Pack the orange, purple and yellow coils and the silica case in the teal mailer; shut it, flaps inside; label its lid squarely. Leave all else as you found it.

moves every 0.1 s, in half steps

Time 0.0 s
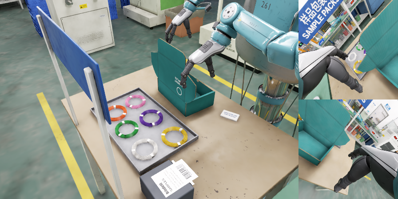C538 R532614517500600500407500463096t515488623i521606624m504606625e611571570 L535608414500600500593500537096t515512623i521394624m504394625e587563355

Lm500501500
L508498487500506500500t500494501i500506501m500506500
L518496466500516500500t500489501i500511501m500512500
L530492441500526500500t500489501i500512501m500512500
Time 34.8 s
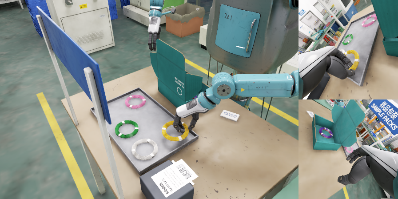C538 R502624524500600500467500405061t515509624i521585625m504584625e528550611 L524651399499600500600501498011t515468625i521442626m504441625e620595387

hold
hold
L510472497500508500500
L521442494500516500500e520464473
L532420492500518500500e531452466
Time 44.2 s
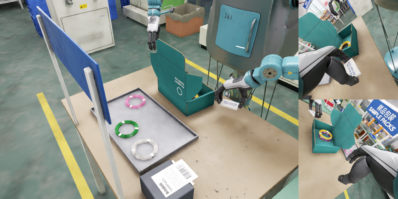C538 R501622521504600493469495405055t516513624i521582625m504583625e528550611 L571644426499600501584501445064t515492624i521413626m504413625e654580379

R488478473476492483500t500507500i500496500m500497500 L432434532500490500500e435512493
R485476470474492483500t500498500i500501500m500499500 L421444547500490500500
R486476468474492483500 L422456560500490500500
R490476469474492483500 L428472575500488500500
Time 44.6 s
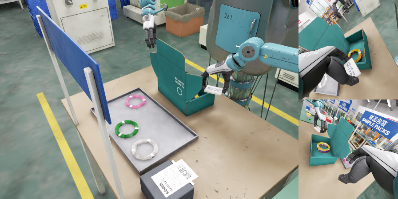C538 R499617514518595476473481405054t515513624i521582625m504582626e526553610 L555633437499600501588501452064t515492624i521413626m504413625e636585379

R492478468472492482500 L433486585499488502500
R493480466472492482500 L437506591499488502500
R493482464474492483500 L440522589499488502500
R496482463474492483500 L440540583500490500500
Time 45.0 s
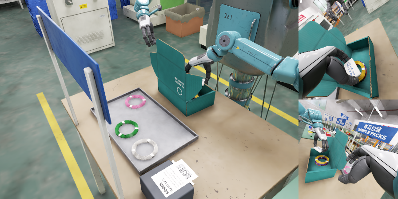C538 R498612506531586460476466409055t515512624i521582625m504582626e522559607 L542636456499600500592501460064t515492624i521413626m504413625e615596390

R498484463474492483500 L441554575500490500500
R498486463474492483500 L441564567501488503500
R498488461474492483500 L444570559501486503500t499487500e457538570
R499490460474492483500 L452570549499478502500
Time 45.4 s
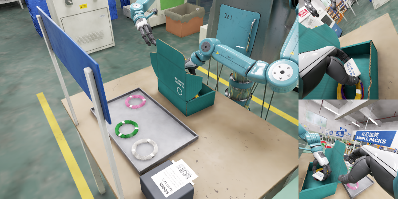C538 R498609498545572447476453415055t515512624i521582625m504582626e518567601 L529649470499600501595501469064t515492624i521413626m504413625e602606405

R499490460474492483500 L462564536499472502500
R499492460475492481500 L481546519500476500500
R500494458475492481500e493568458 L494530504500484500500
R500496458474492483500e499576453 L498524499t501486499m501509499
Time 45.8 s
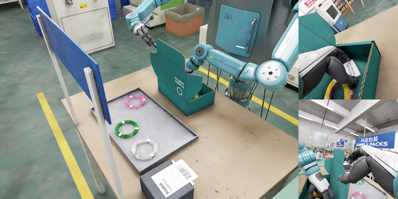C538 R498606488557554438473441424055t515512624i521582625m504582626e515580593 L525658473499600500599501484061t514491625i521419626m503412625e600611416

R501498460476492483500e502572450 L500524500
R500498468481494487500e502554456 L501528498500500500500t501486498i499506499
R500500477487496489500e503538467 L503534497m500505500
R498502487 L505534498
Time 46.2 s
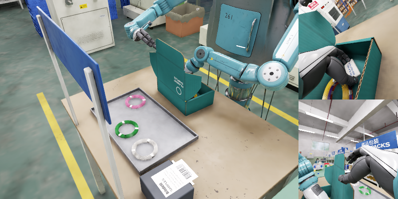C538 R499605482564540435471434431055t515512624i521582625m504582626e516592584 L524659474495600501599505485058t514491624i521419625m503416624e601612417

Lm501504501
R496500501500500500500 Lm501504501
hold
R499500497
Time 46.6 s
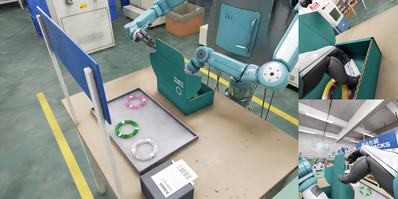C538 R499605482564540434471434431055t515512624i521582625m504582626e516592584 L524659474494600501599506485058t514492624i521419625m503417623e602613417

R507502479 L506530496
R516502461e504526476 L506528496
R521500452497500501500e508534471
R522500455496500505500e510534472
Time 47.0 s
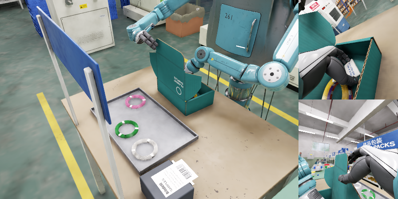C538 R503605474564540434472433431055t515512624i521582625m504582626e517597580 L524659474494600501599506485058t514492624i521419625m503417624e602613417

R515502474493500514500e513530479
R507502492487500525500e519530488
R504502501483500532500e525534488
R503502503480500533500
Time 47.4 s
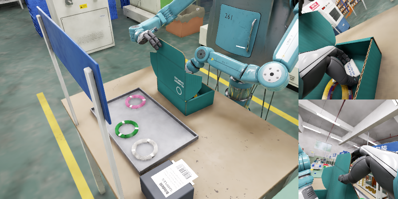C538 R505605472556545430486422439055t515512624i521582625m504582626e521603576 L524659474494600501599506485058t514491624i521419625m503417624e602613417

R502502505483500532500
R504502506483500532500
R507504504482500534500
R507504504484498535500t499500500i500499500
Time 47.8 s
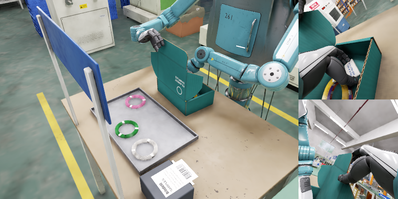C538 R506606473545547424503414448056t517512624i521583625m504582626e524607575 L524659474494600501599506485058t514491624i521419625m503417624e602613417

R508504503486498535500
R509504503486500535500t497500500
R509506503486500535500t495500500i501497501
R510508501488500536500
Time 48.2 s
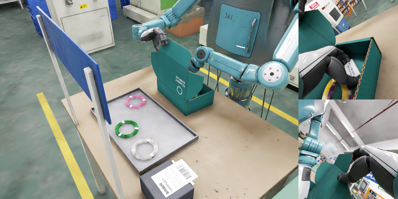C538 R508606474533549419525413458056t520512625i520584625m504582626e527609576 L524659474494600501599506485058t514491624i521419625m503416624e602613417

R508510501487500538500t492499500
R510514501489500538500i501496500e506502506
R511516499489500538500t490498499i502496500e506502508
R509518499489502538500t490498499i502496500
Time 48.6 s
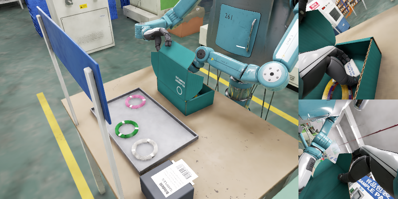C538 R510607475518547414550420466053t518514624i520583626m504582626e529610578 L524659474494600501599506485058t514491624i521419625m503416624e602613417

R510520497489502538500t490497499i502496500
R508520496489502538500t491496499
R507520498489502538500t492495500i502498500
R507522498487504538500t493494500
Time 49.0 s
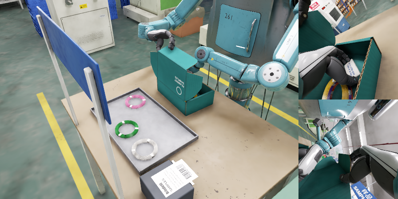C538 R512610475503542409569433472049t514516624i520578625m504582626e533612579 L524659474494600501599506485058t514491624i521419625m503416624e602613416

R508524496487504538500t493492500i502501500
R508528496488504534500t494491500i502503500
R504536495493504527500t495489500i503505500
R500544494498506518500t497488500i503506500e516508501
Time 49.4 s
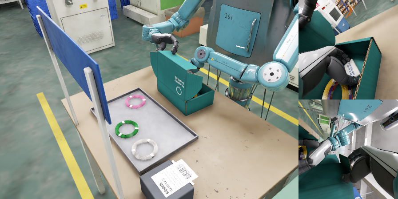C538 R513615475491534406581448473048t511517624i521578625m504582626e538615580 L524659474494600501599506485058t514491624i521419625m503416624e602613416

R496542494503504503500t498487500i503506501
R494534494508502490500t499487500i502505501
R494522494508500490500t500487500
R495512496t501488500i502502500
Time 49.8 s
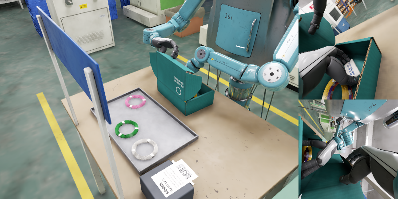C538 R513619475491537408579446470056t512511624i522583626m504582626e539615580 L524659474494600501599506485058t514491624i521419625m503416624e602613417

hold
Rt500491500i501501500
R496506501i501501500m500499500
R489504520t500496500i500501500m500500499 L506530496
R481500544503500499500t500499500m500501500
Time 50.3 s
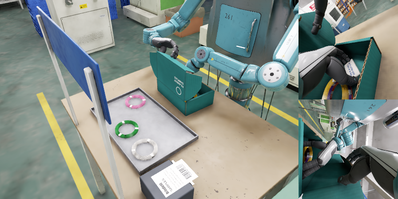C538 R513620475491537408579446470060t515508625i522585626m504582626e540615581 L524659474494600501599506485058t514491624i521419625m503416624e602613417

R473496567507500492500t500501500i499498500m500503500
R470498583510500482500t501504500m500498500e499464552
R459510589515502474500t501506500i499494500e493460551
R447520587517504468500e487464538
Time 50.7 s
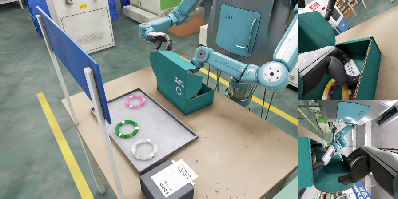C538 R507620493495545411573440466058t515510625i521585625m504581625e539608591 L524659474494600501599506485058t514491624i521419625m503416624e602613417

R432526574520504467500t500499500i500499500m500503500e473470518
R420526559521504465500e457474496
R411524537522502465500
R411522512522502467500
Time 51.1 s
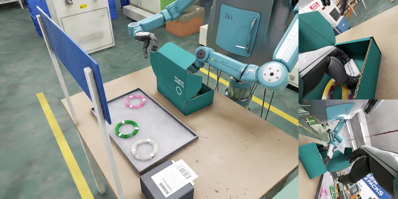C538 R492625506505557418555430455059t515510625i521584625m504584625e531603590 L524659474494600501599506485058t514491624i521418625m503416624e602613417

R430524476524502468500
R457530447524504468500
R489532428524504468500
R515530427523502470500
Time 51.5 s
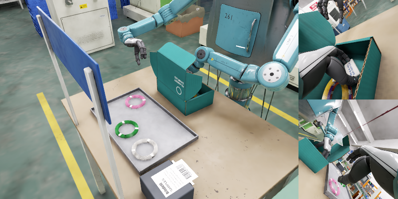C538 R483630499518566427539427444060t515509625i521584625m504584625e521603577 L524659474494600501599506485058t514491624i521419625m503416624e602613417

R529520459517502476500
R536510500512504485500
R543506528504508493500e532494562
R554502533501510498500
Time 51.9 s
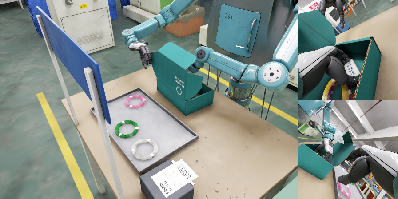C538 R491634495526571434526429434060t515509625i521584625m504584625e524604581 L524659474494600501599506485058t514491624i521419625m503416624e602613417

R563502526500514500500
R568502513500518500500
R568498494498520499500i501502500
R565494478498520499500
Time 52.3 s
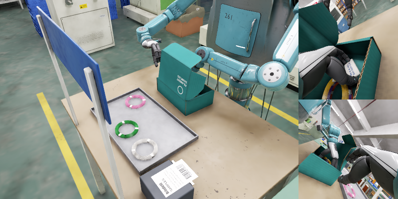C538 R503634498518571432519430431059t515509625i520582625m504584625e536603595 L524659474494600501599506485058t514491624i521419625m503416624e602613417

R552492459498522499500i502504500
R542490447500524500500e521502512
R529490446500526500500e509502505
R516492455500528500500i501504500e506502502
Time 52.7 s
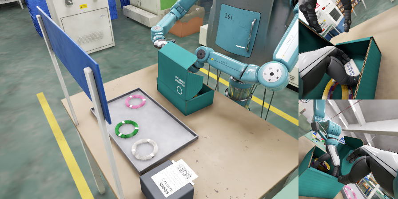C538 R513632489506571430506430429060t515509625i521584625m504584625e542603599 L524659474494600501599506485058t514491624i521419625m503416624e602613417

R500496481498522499500i500501500e509502505
R485498512497514501500i499499500
R470502545
R463502565500502500500i499499500 L506528496
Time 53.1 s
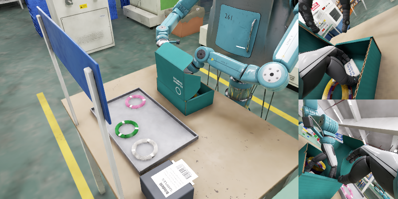C538 R511631490496570429497429430060t515509625i521584625m504584625e546603601 L524659474494600501599506485058t514491624i521418625m503416624e602613417

R462502567 L508516496
R468502557 L508506496
R480502533e505488510 L506504496
Re498490506 Lt501488500i500508500m501507500
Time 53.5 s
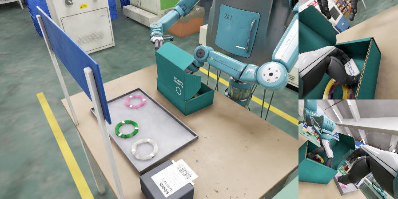C538 R505631501496570429496429430060t515509625i521584625m504584625e550600605 L525659474497600501599504485058t515488624i521417625m504414625e601612416

hold
hold
hold
hold
R496500499506498496500t500494500i500506500m500506500 Lt500494500i500504500m500504500
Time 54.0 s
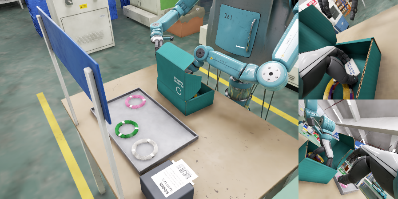C538 R505631501496570429496429430060t515509625i521584625m504584625e550600605 L525659474497600501599503485058t515489625i521417625m504414625e601612416

R490500499511498491500 L503506497t500500499i500499500m500501500
R484500499515498486500 Lt500501500m500499500
R479500499519498481500 Lt500502500i500498500m500498500
R476498496521496482500 L503504499t500502500i500497500m500497500
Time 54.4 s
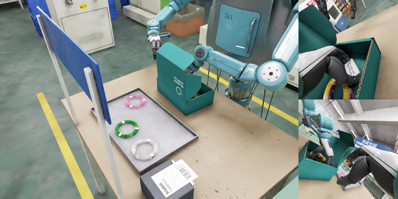C538 R503631501505578437491438422071t515504625i521590625m504590625e540593606 L525659474498600501599502485061t515490624i521416625m504413625e601612416

R472496495521496482500 L501500498t500503500i500496500m500496500
R472496495521498482500 L501482498t500509500i500490500m500490500
R473496493521498482500 L503462497502504501500t500510500i500487499m500489500
R474496491521496482500 L508450490508514507500i500492500m500494501
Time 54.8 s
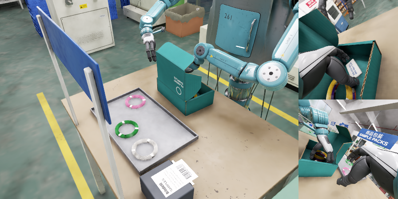C538 R497631500517585450486452414072t515503625i521590625m504590625e528585603 L525655473498600501599502484077t515498625i522406625m504404625e601611415

R473494486522496480500 L513450481515522512500i500498500m500500501
R475496481522496480500 L522452467518526515500m500503500
R477496480521496482500 L531452460518528515500e551462420
R481496476523496482500 L536454449518530515500
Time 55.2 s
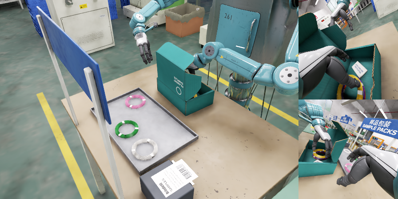C538 R492630498531588465483469407072t515503625i521590625m504590625e520585595 L529644468489598514593515467082t515501624i522404625m504405625e609606401

R484496473523494482500 L542456445518530515500
R490496469521494482500 L545458442519528517500
R494498468520494484500 L545460443519526517500
R500498470518494485500 L540468450518524515500
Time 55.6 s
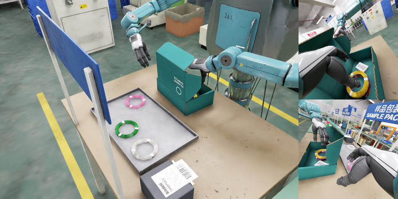C538 R490629493542588479484484403072t515503625i521590625m504590625e512587583 L537636458482594528583529453082t515501624i522404625m504405625e623593385

R504498470515494486500 L534474457515522512500
R506500470515494488500 L529478457515518512500e541460474
R509500467515494486500 L528478457515518512500e551496492
R514498465515492486500 L529478457516522514500
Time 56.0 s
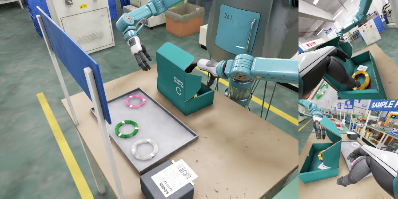C538 R492629486553584493488499401072t515503625i521590625m504590625e508589572 L545629447478588542571544445082t515501624i522404625m504405625e633585379

R519498464518492485500 L528474457519524517500
R521500463520492484500 L525472452521524520500
R524498466518492483500 L518470447521524520500
R527498469518492483500 L511472444521524520500
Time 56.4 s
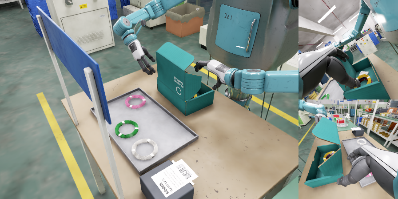C538 R497628479563577508495514401072t515503625i521590625m504590625e505589559 L550623437475578558554560442082t515501624i522404625m504405625e641590382

R524498479515494486500 L502472444522524522500
R517498487511496491500 L494472445522524522500
R510500495506498494500 L484472454523522520500
L471472467521522520500e430532527
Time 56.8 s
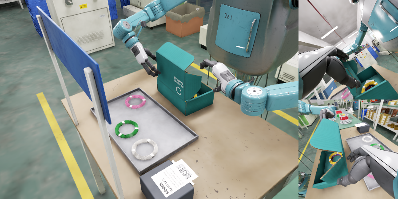C538 R501628476569571517499523403072t515503625i521590625m504590625e504589552 L549616426475563574533577446082t515501624i522404625m504405625e635595385

L457472490521522520500e410538539
L444474510521522520500e395534548
R500500500 L442478527516518516500e404520545
L451484532511514512500
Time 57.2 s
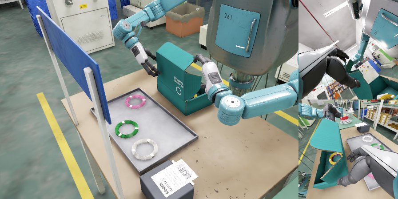C538 R501628476569571517500523403072t515503625i521590625m504590625e504589552 L539610427479547586514588455082t515501624i522404625m504405625e615601394

L471492524
hold
L499500502500500500500
hold
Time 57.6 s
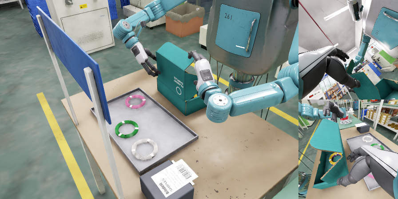C538 R501628476569571516500523403072t515503625i521590625m504590625e504588552 L535608430481545587510589456082t515501624i522404625m504405625e610601396

hold
R503500497499502502500 L500500506500490500500
R509500492501506504500 L500500513500480500500e544530507
R511500491501510504500 L503500516500474500500e556536511
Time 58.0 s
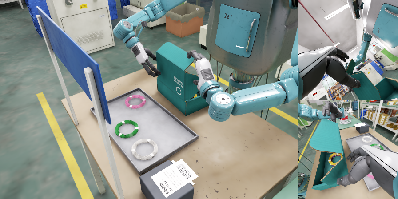C538 R502628475568572515497523403072t515503625i521590625m504590625e504589553 L535608432475545586513589457082t515501624i522404625m504405625e614604397

R511500491501510504500 L503500516500472500500e557530507
R512498489499508504500e500496513 L498502518500476500500e547518504
R515500486499508502500 L495502521498482499500e532512505
R514500484 L492500523493492496500
